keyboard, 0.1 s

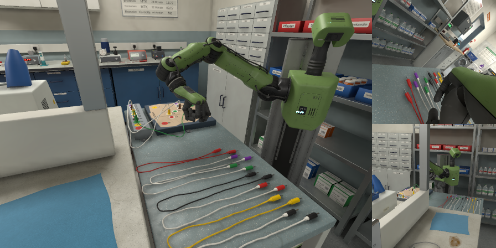R 41 300 606, 8 97 -23, 82 -19 -54, 6, tips 18 32 106, 18 62 108, 6 44 74, -10 41 66. Base. Camera 411, 0 45 89, 100 -1 0

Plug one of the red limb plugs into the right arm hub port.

> d5 f7 s5 i2 e3 l1
